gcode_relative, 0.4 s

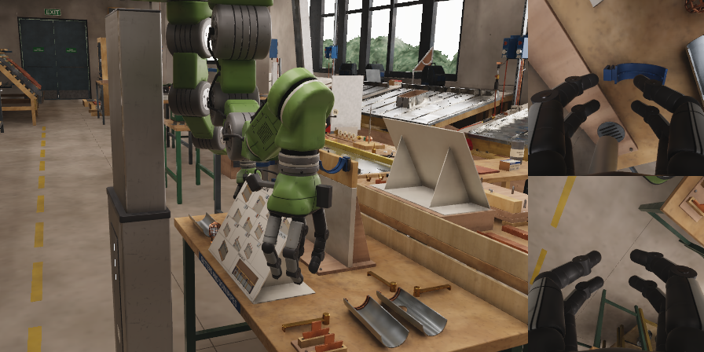R 30 -591 337, 0 0 -100, 82 57 0, 33, tips 18 -24 146, 18 25 147, -18 24 147, -18 -24 146. L 373 474 103, 4 -12 -99, -86 50 -10, 40, tips 18 28 147, 18 -28 147, -18 -28 147, -18 28 147. Base. Camera -300 -1245 647, 38 90 -22, 92 -38 2

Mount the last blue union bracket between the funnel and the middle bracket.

T1 G91 G1 X-0.4 Y-0.1 Z-0.1 A0.0 B0.0 C0.0 S33.0
T2 G91 G1 X4.4 Y6.5 Z-14.1 A2.4 B-3.1 C0.1 S39.9
T2 M100 (middle) 0.0 1.2 0.1
